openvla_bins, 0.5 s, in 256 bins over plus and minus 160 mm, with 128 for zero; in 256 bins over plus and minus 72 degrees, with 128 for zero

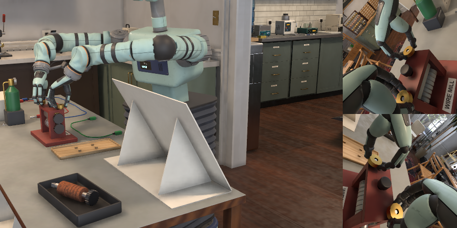R -492 -48 1634, 0 96 26, -11 26 -96, 20, tips 10 24 104, 19 56 105, 3 55 104. L -404 -34 1574, 2 97 24, 100 -3 5, 20, tips 14 -24 104, 17 -56 105, 3 -56 104. Base. Camera 496, 0 -97 -25

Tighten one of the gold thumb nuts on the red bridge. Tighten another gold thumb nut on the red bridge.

128 128 127 128 224 153 16 129 128 129 128 128 128 128 128 128 128 128 129 128 224 153 16 126 130 129 128 126 129 128 127 128 128 128 128
